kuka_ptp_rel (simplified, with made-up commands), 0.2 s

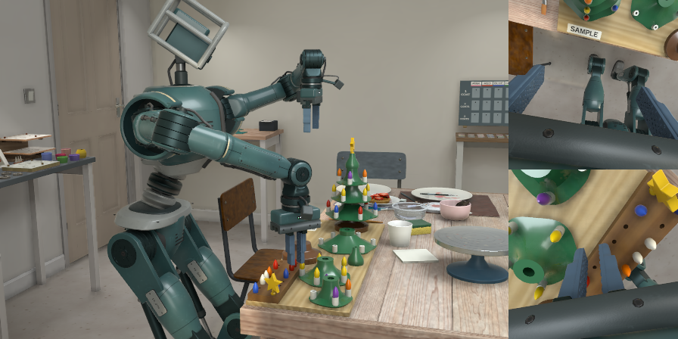R joints 98 55 -118 102 -90 68 -90, 451 -287 84, 0 0 -100, -70 -71 0, 16. L joints 111 54 -82 115 113 -107 65, 369 219 344, 0 -1 -100, 1 -100 1, 110. Torso joints 369. Base. Camera 787 -1558 535, -32 93 -18, 95 32 -2

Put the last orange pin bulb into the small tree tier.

R: PTP_REL {A1 0.28, A2 4.04, A3 -0.86, A4 9.54, A5 -4.25, A6 0.22, A7 6.36}
L: PTP_REL {A1 -0.06, A2 0.03, A3 -0.03, A4 0.00, A5 -0.06, A6 0.04, A7 -0.05}
